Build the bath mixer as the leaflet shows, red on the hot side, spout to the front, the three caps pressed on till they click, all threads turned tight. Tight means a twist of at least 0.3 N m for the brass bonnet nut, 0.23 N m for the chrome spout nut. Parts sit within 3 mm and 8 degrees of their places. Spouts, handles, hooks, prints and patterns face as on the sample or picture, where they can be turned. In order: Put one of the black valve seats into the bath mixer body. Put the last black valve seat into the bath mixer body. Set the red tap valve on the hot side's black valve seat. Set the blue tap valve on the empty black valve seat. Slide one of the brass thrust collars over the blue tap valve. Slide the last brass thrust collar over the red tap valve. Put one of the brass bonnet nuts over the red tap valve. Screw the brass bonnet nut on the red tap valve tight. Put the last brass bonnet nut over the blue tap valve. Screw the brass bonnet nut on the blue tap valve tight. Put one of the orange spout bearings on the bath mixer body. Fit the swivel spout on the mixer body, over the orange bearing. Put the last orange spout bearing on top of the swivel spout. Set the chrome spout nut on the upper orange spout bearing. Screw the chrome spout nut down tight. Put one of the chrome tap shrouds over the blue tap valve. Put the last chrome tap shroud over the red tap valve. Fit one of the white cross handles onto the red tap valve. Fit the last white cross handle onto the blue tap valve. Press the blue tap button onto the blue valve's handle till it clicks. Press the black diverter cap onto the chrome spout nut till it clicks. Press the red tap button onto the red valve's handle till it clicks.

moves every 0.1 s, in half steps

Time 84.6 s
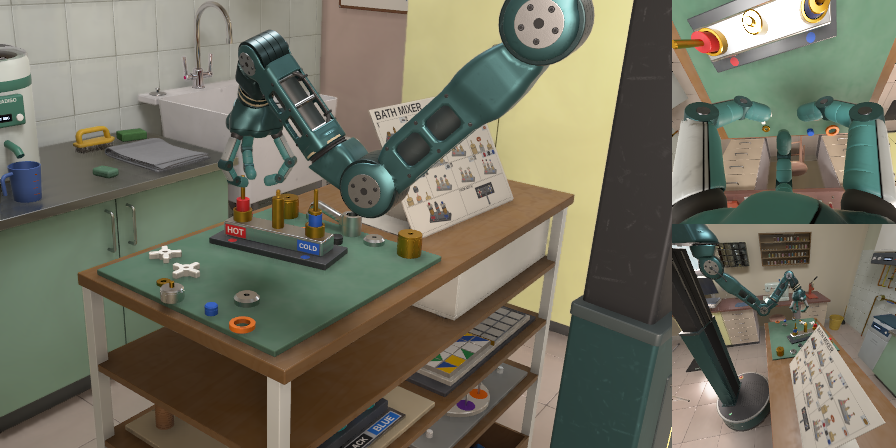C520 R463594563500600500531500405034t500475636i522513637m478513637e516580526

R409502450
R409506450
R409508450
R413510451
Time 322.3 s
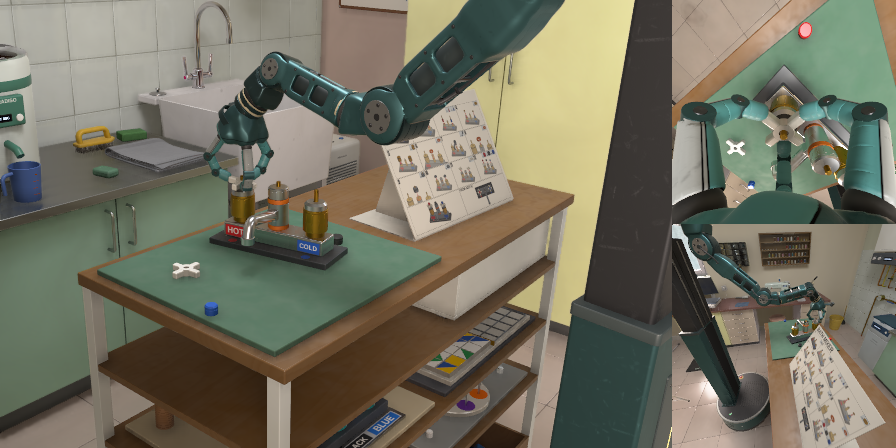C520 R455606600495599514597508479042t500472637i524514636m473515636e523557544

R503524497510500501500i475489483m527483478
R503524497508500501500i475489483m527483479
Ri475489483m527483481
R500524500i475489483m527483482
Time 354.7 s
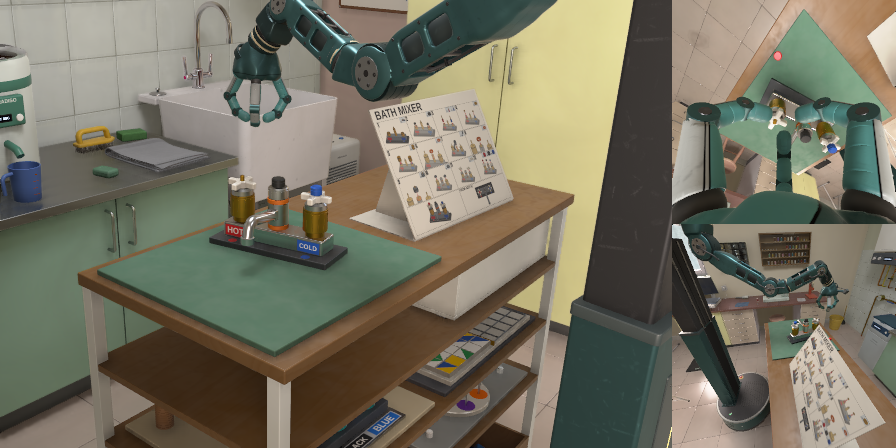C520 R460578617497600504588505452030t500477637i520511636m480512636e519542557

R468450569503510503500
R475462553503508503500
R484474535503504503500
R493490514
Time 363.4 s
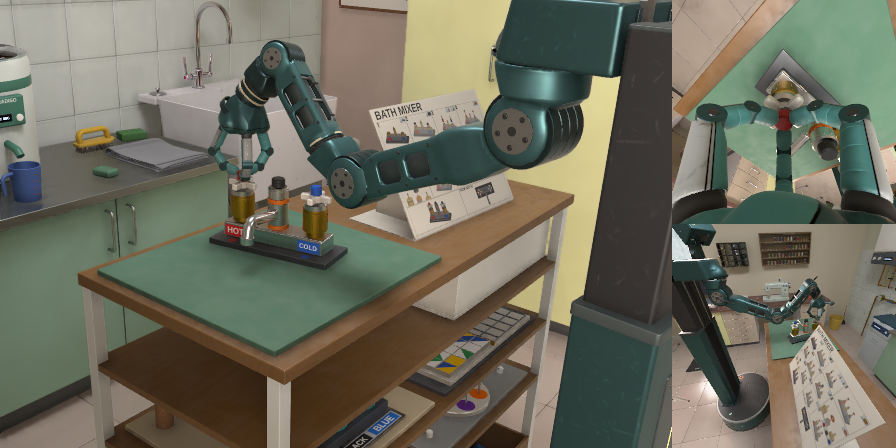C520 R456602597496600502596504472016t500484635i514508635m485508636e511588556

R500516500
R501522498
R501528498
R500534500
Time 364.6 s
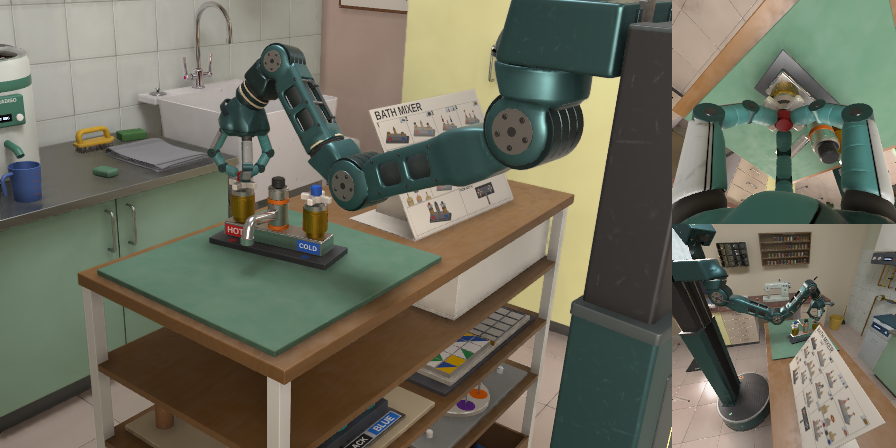C520 R456602597496600502596504472019t500482634i515509635m484509636e511589556

R499474497t500497500i502501500m498501500
R490466492500498500500t500498500
R478464484500496500500t500498501i503502500m498501500
R460454474501492498500t500492502i507504501m493504501
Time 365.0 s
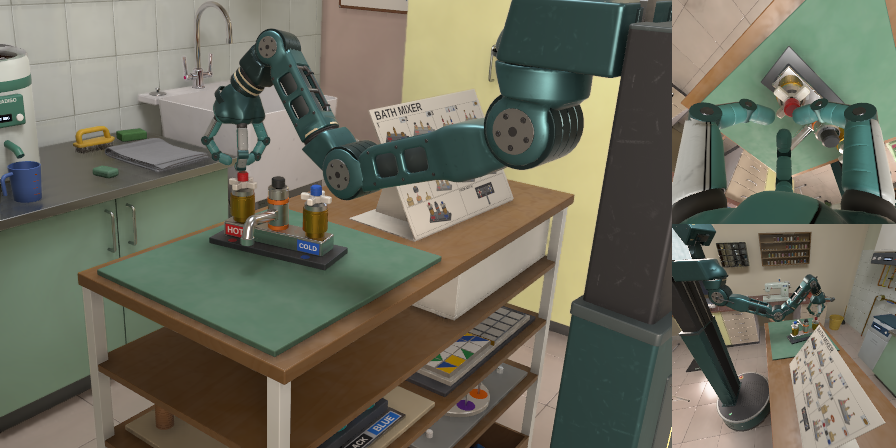C520 R453595595496600502596504474025t500479635i518510635m482510636e509584556

R447444465501490498500t500487504i512507504m488507503
R437436457499488497500t500486508i515509511m485509510
R435436455499488497500t500488510i512507511m488507511
R435434455499488497500t500493508
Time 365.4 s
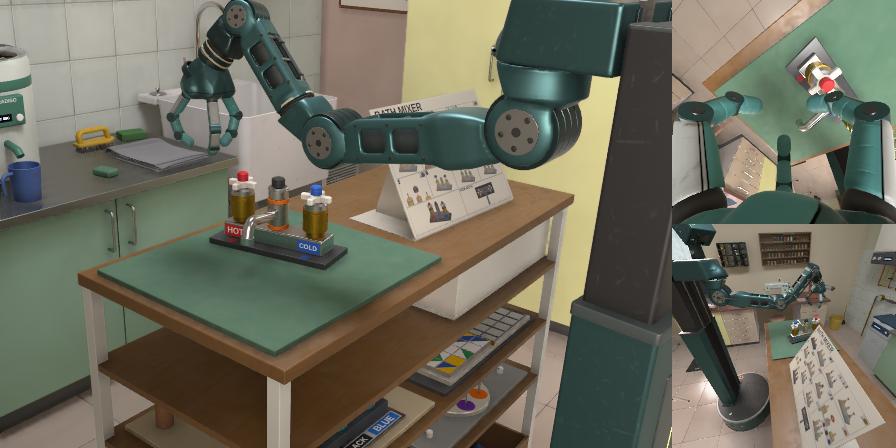C520 R440582586499600501598501482061t500462645i534520646m466520646e500570553

R435436455498488499500
R438438458498490499500
R443444462500490500500
R457456471500492500500
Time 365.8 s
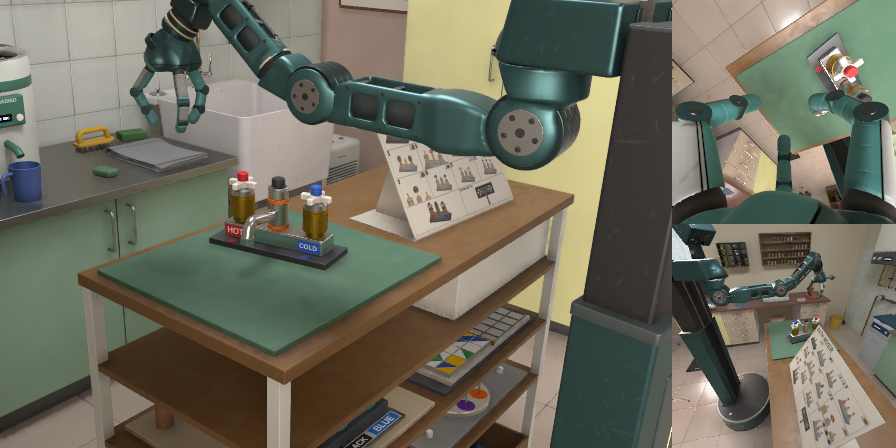C520 R428570577500600500600500490063t500461647i535520647m465520648e493550547

R473474480t500498500
R488488492500498500500
hold
hold
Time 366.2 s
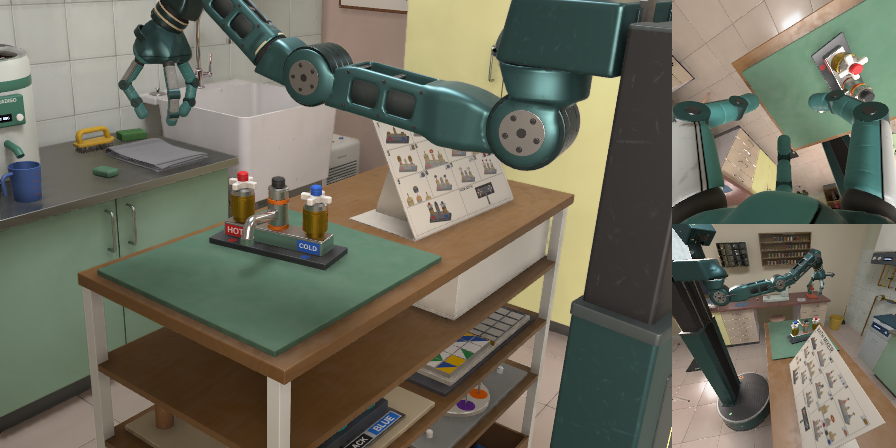C520 R426567575500600500600500491065t500459648i535520647m465520648e493543545

R499500502
hold
hold
hold
R500492500
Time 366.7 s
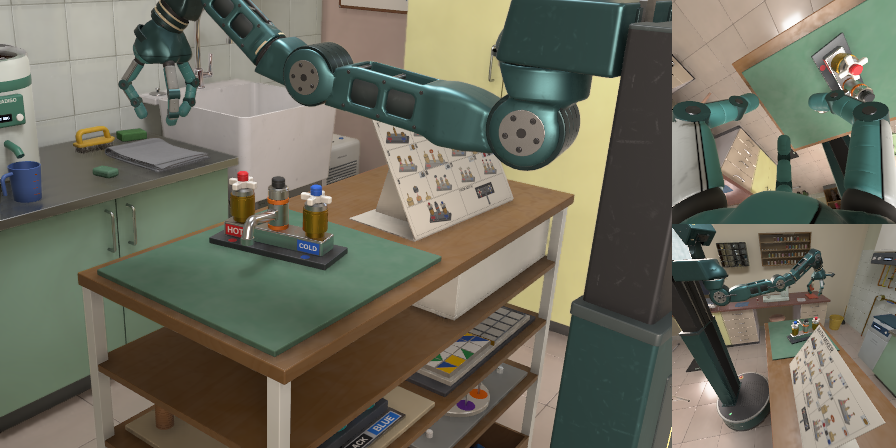C520 R426567576500600500600500491065t500459648i535520647m465520648e493542545

R500480500e500478500
R500464500e500464500
R501450498e500452500
R501446498e500444500
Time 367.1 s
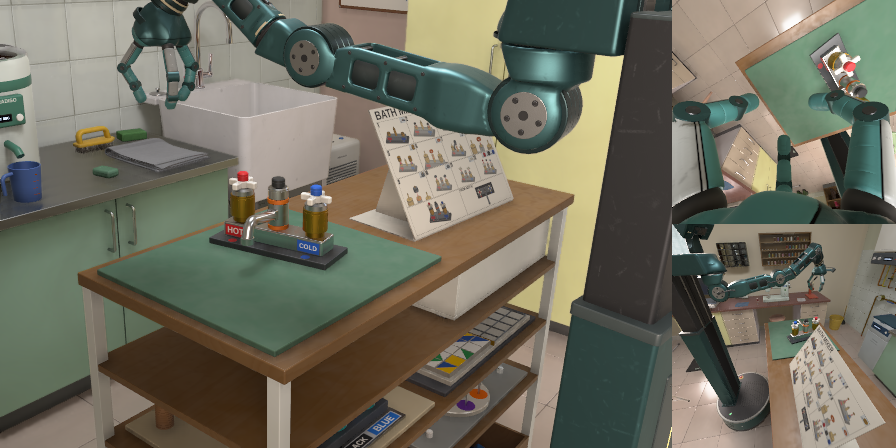C520 R426559575500600500600500491065t500459648i535520647m465520648e493535545

R500454500e500452500
R500458500e500458500
R500462500e500462500
R500464500e500464500
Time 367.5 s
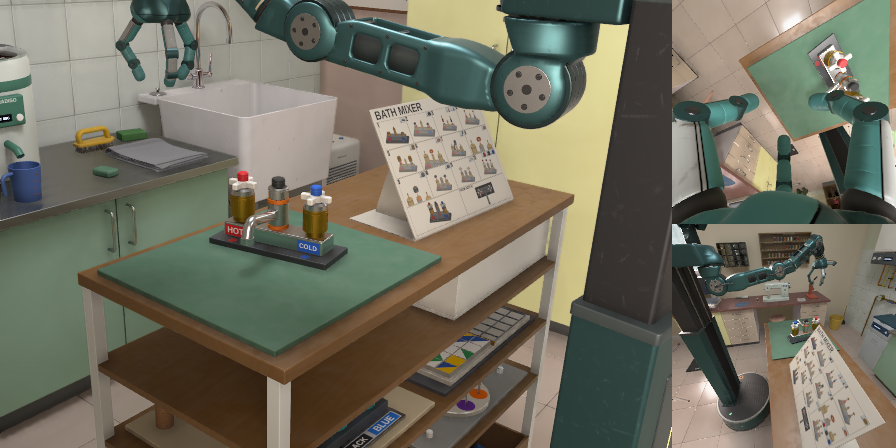C520 R426550575500600500600500491065t500459648i535520647m465520648e493526545

R500464500e500464500
R500462500e499464502
R500458500e500460500
R500458500e500458500
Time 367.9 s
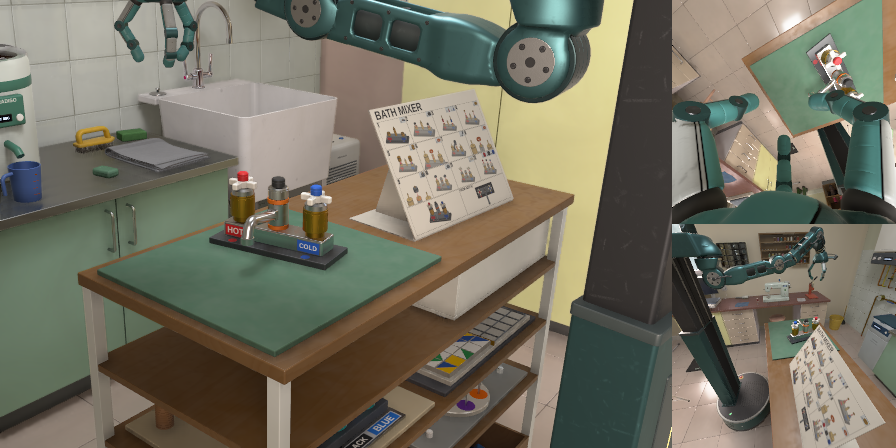C520 R426541575500600500600500491065t500459648i535520647m465520648e493518545

R500462500e500464500
R500476500e499478502
hold
hold
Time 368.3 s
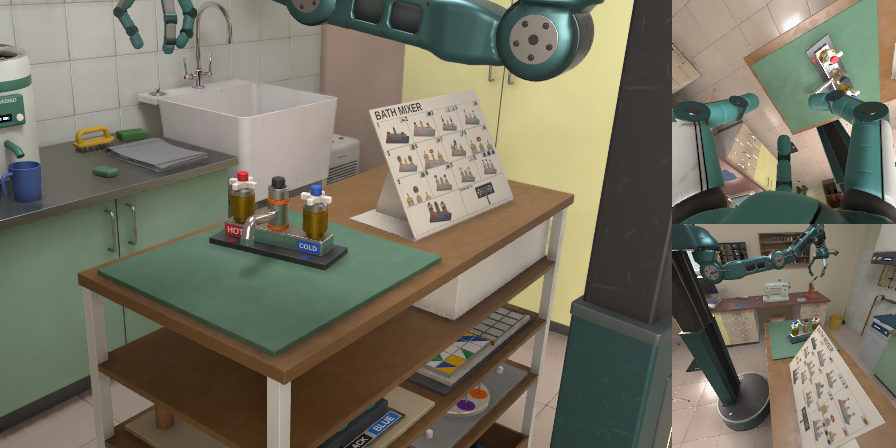C520 R426537575500600500600500491065t500459648i535520647m465520648e493512545

hold
hold
hold
R511518498500494500500
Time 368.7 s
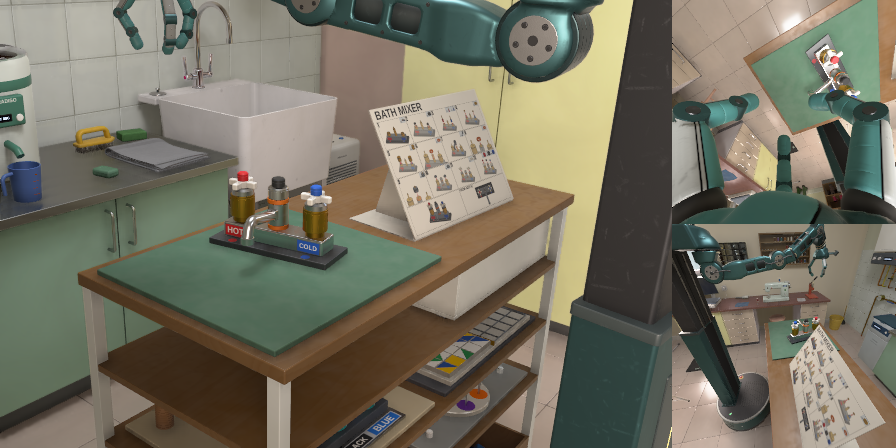C520 R426537575500600500600500492065t500459648i535520647m465520648e493512545

R524540498500488500500t500503497i498499496m502499496
R539570497500480500500t500507492i493496489m507496489
R548586495500474500500t500511492i496498497m505497497
R555598494498472499500t500509497i492495499m508495499
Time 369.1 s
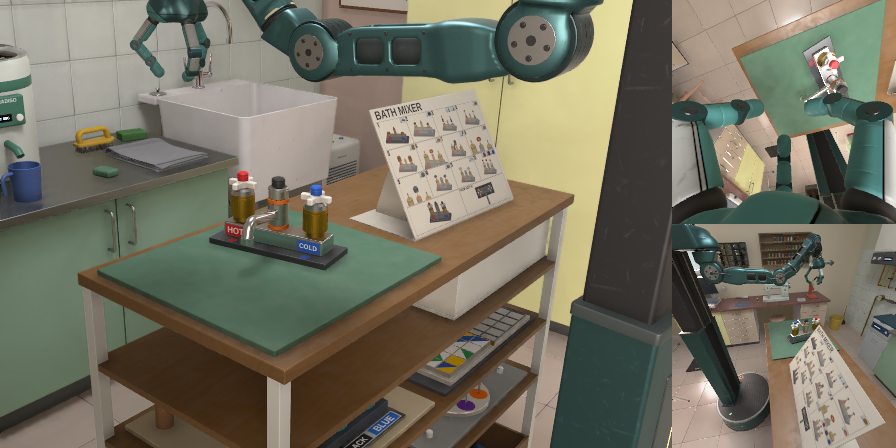C520 R434553574499600500600501507050t500468640i530517641m470517642e495533548

R558598490498472499500t500496503i499499497m501499497
R558598490499470497500t500496499i499499494m501499494
R558598490501470498500t500498495i501500495
R556598492500470500500t500504494i499499498m501499498
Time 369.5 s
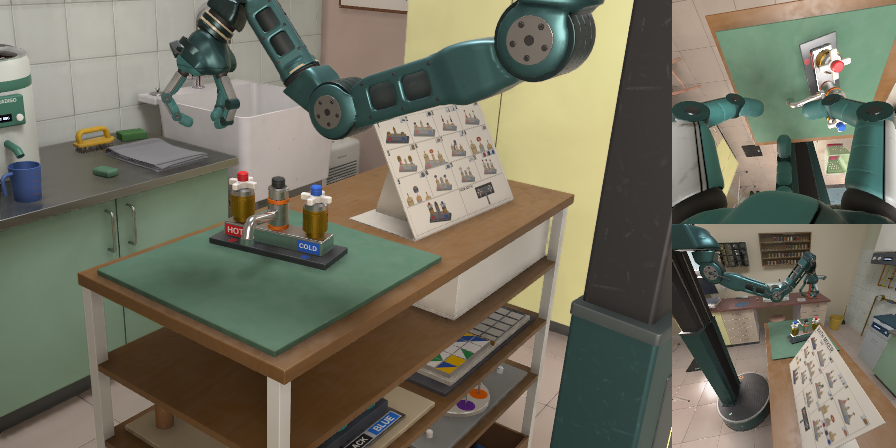C520 R446573572499600501596500529047t500467638i527516636m473516637e503556548

R556600492498472499500t500504497i498499500
R555598494499472497500t500507498i490494495m511494494
R555598494499472497500t500499500i499500500m501499500
R556596492500472500500t500503499i497498499m503498499
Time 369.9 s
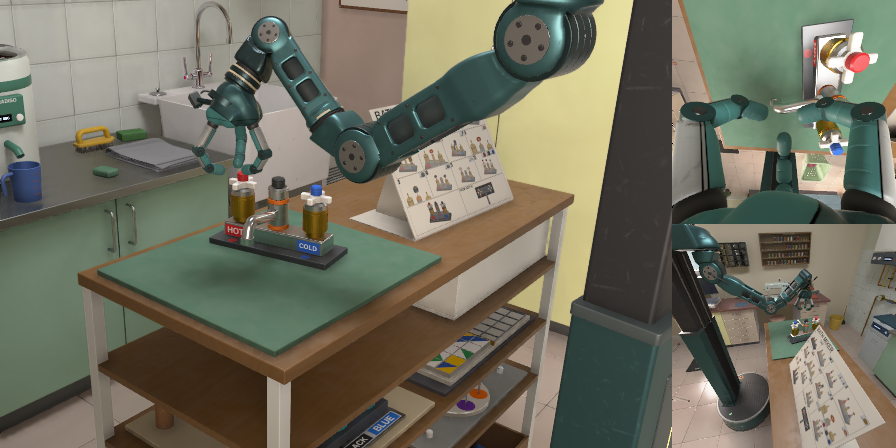C520 R458594571500600500588500548037t500471636i522513635m478513634e513573545

R551588492500474500500t500499501i504502503m496503503
R538568494500480500500
R525544496498486499500
R511522498
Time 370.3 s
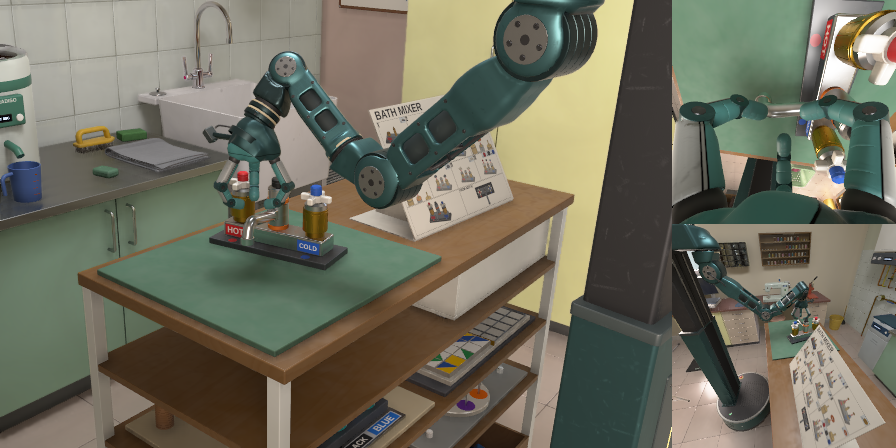C520 R465607570499600500581501559041t500471637i525514637m475514636e522582542

R504508499501498498500
hold
hold
hold
R497510501500502500500
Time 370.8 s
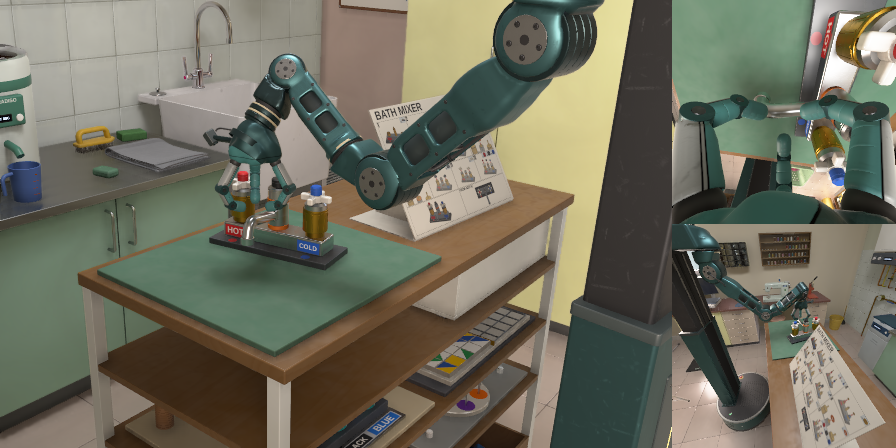C520 R465607570500600500580500559041t500471637i525514637m475514637e522583542

R497522503500504500500
R497528503500504500500
R497526501
R500520500
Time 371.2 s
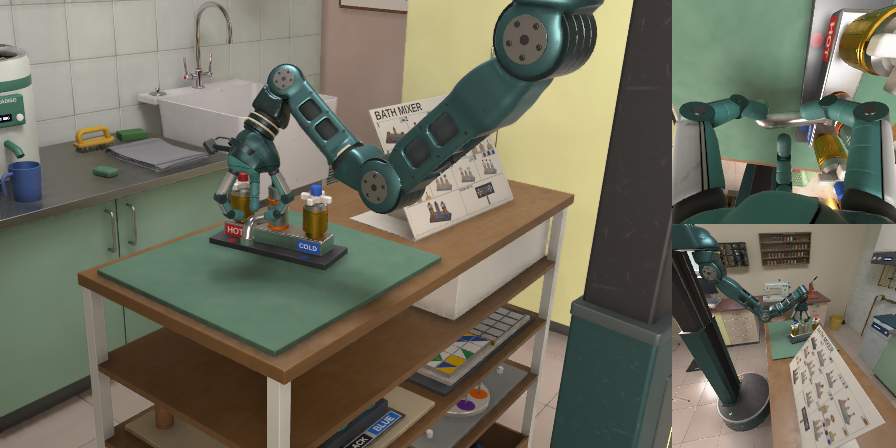C520 R465613570500600500582500558041t500471637i525514637m475514637e523584541

R500514500
hold
R500502500
Rt500505500i497498500m502499500
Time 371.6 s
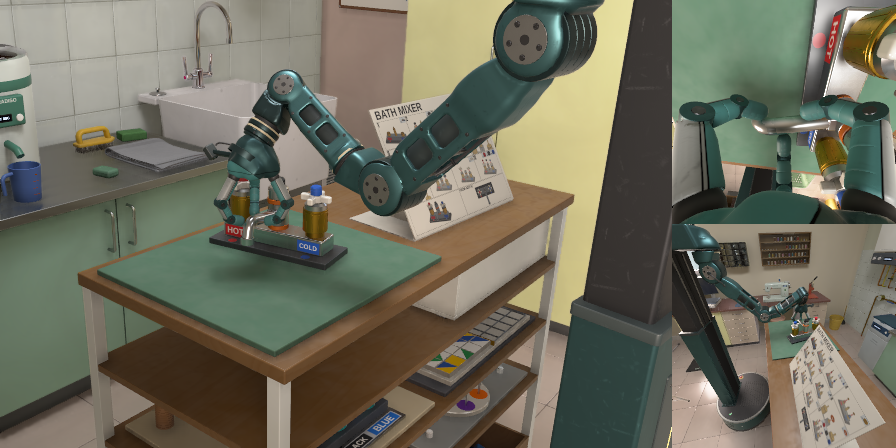C520 R465614570500600500582500558041t500471637i525514637m475514637e524585540

Rt500506500i495497500m504497500
R500500500
Rt500500499i499499499m501499499
Rt500502498i496498497m504498497
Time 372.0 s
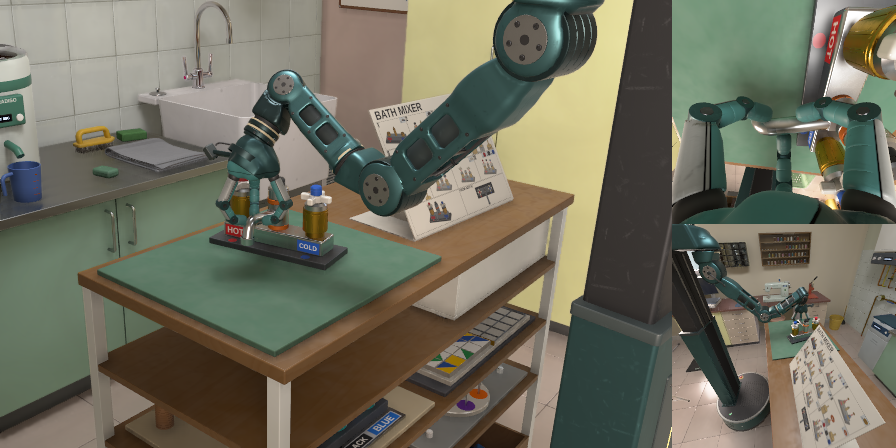C520 R465614570500600500582500558032t500476636i521512636m479512636e524585540

Rt500498500i499499500m501500500
Rt500501499i495497498m504498498
Rt500504498i493496496m507496497
Rt500507497i491495494m510494495
Rt500505498i492495495m508495496
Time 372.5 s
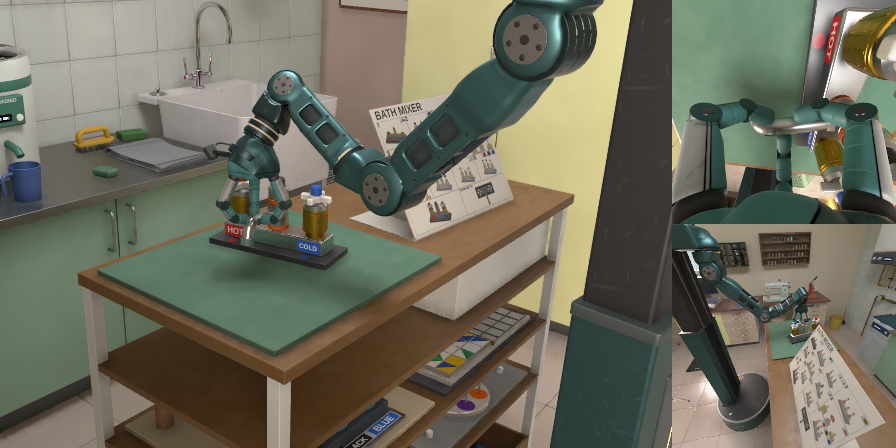C520 R465615570500600500582500558025t500480634i518510635m481511635e524585540

R501500498
Rt500500501i494497497m506496497
Rt500499501i496498498m505497498
hold
R497500501500504500500t500501500i494497497m507496497
R495500502500508500500
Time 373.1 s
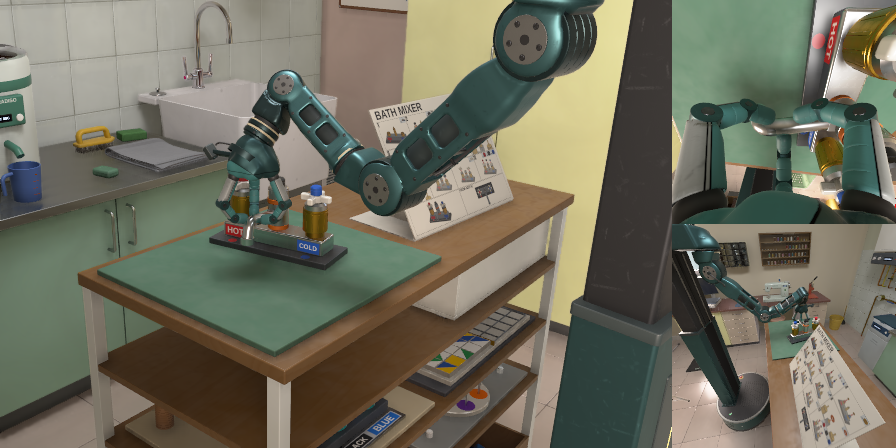C520 R464614570500600500583500556025t500480635i518510636m480511636e524585540

hold
Ri494497497m506497497
Rt500499500i495498497
Ri496498497
Ri497499498m504498498
Ri499500499m501499499
Ri501500500m499500500
R500500500t500499500i501501500
Rt500498500i502501500m498501500
Rt500497500i503502500m498501500
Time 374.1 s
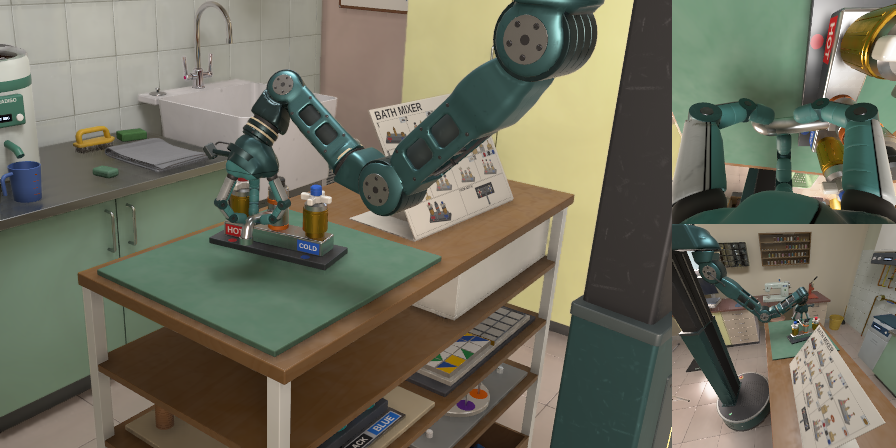C520 R464614570500600500584500555028t500479635i519511636m479512636e524585540

Rt500494500i506503500m495503500
Rt500494501
hold
Rt500498501m500500501
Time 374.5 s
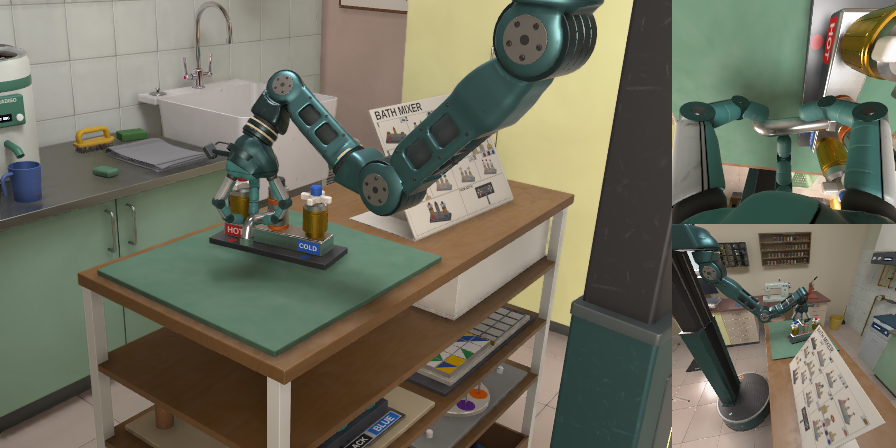C520 R464614571500600500584500555040t500472636i524514636m474515636e524585540

Rt500499501
R500498500
R500494500
R500480500
R498466499
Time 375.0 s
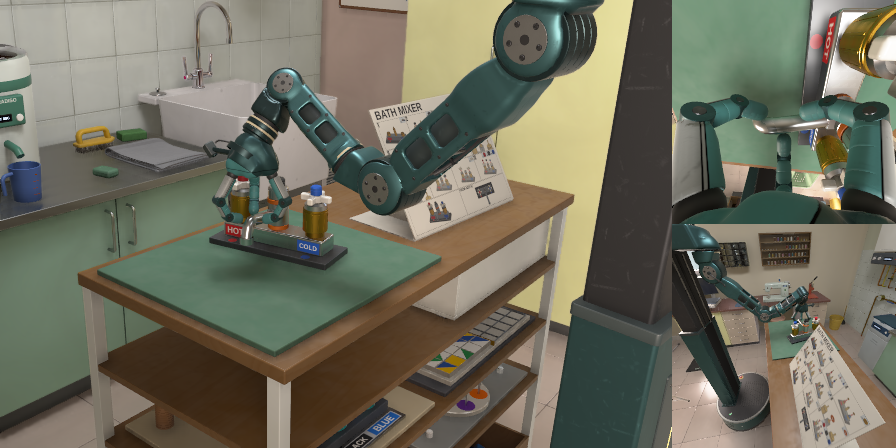C520 R464613570500600500584500555040t500471636i524514636m475514637e523584541

R491458497500504500500
R481456494498506499500t500497500i503502500m498501500
R468444489500510500500t500494504i507504506m493504506
R458428486500514500500t500490510i510506512m490506511
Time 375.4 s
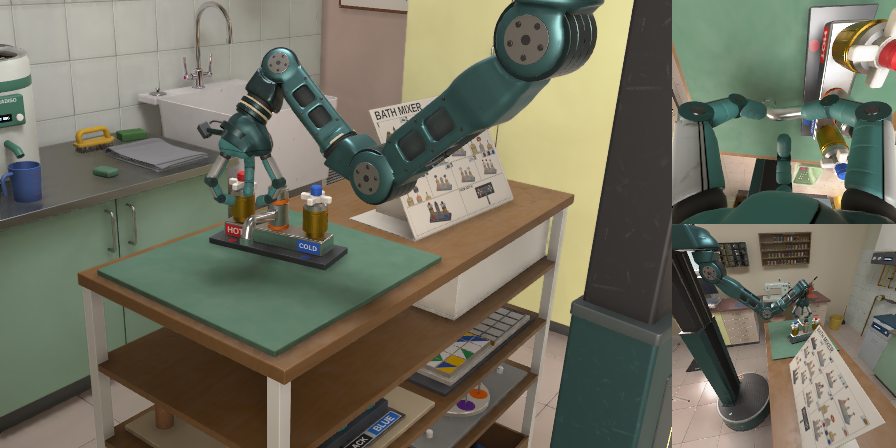C520 R460603569500600500586500551046t500468637i527516638m473516638e519580542

R453416482500516500500t500492510
R451414481500514500500
R453416484500514500500t500497503
R458424486500514500500
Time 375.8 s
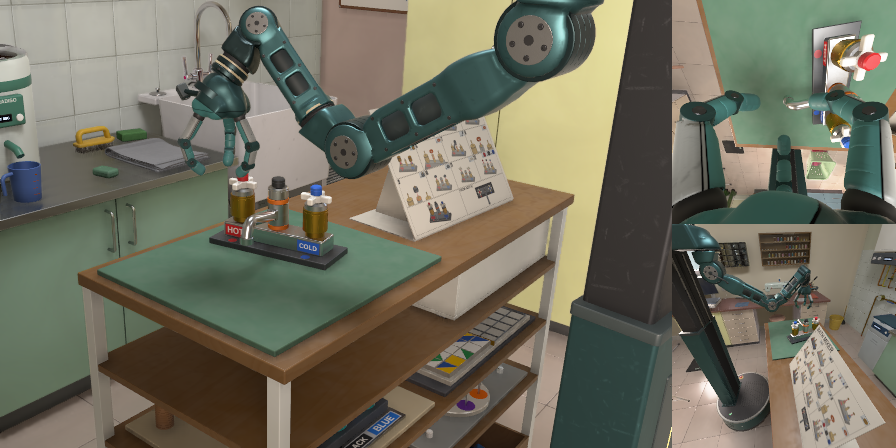C520 R450585566500600500591500542064t500460648i535520648m465520648e508569543

R468442489500510500500t500500499
R479462493500506500500t500500499
R489482496
R496494499499502502500
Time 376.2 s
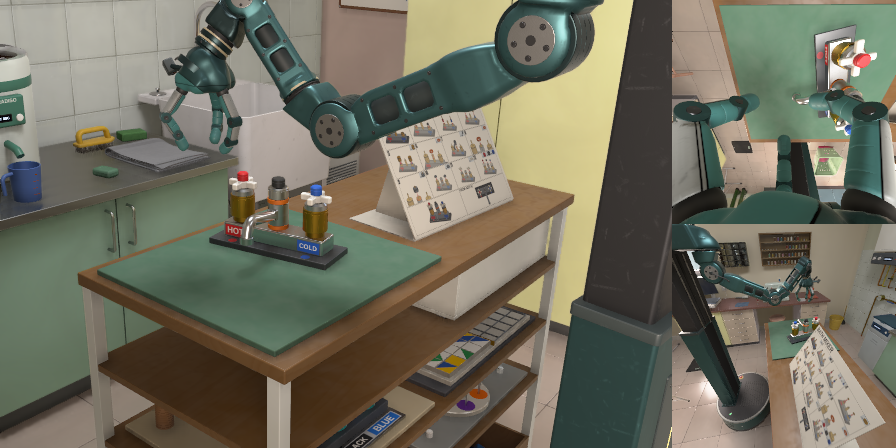C520 R445576564500600500593500537065t500460648i535520648m465520648e503562543

hold
hold
hold
hold
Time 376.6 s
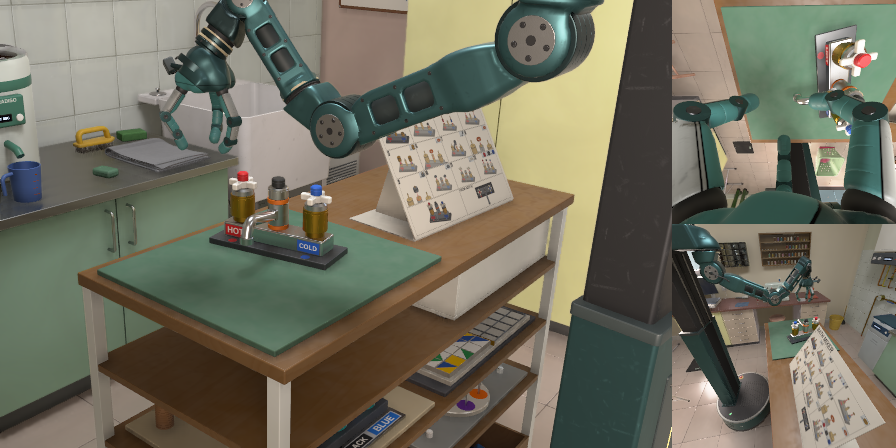C520 R445576564500600499593500536065t500460648i535520648m465520648e503562543

hold
hold
hold
hold
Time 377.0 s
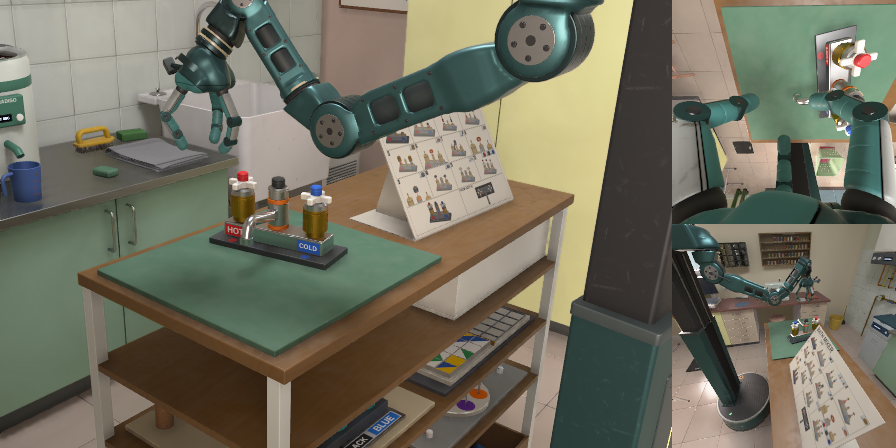C520 R445576564500600500593501536065t500460648i535520648m465520648e503562543

hold
hold
hold
hold
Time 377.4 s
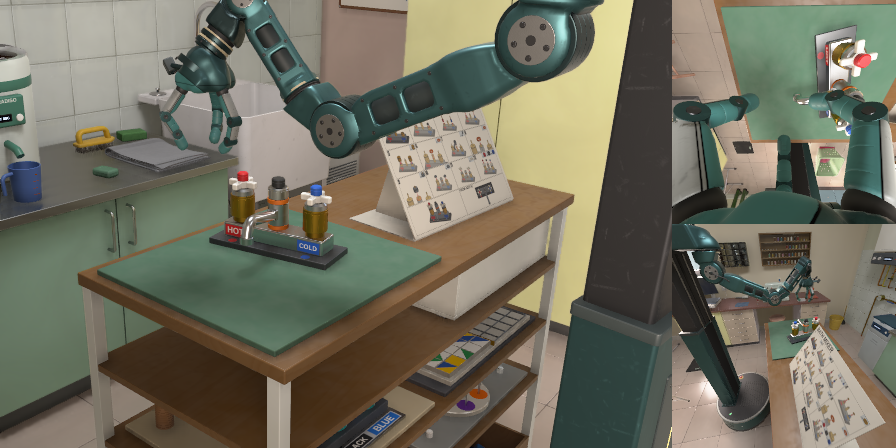C520 R445576564500600500593501536065t500460648i535520648m465520648e503562543

done
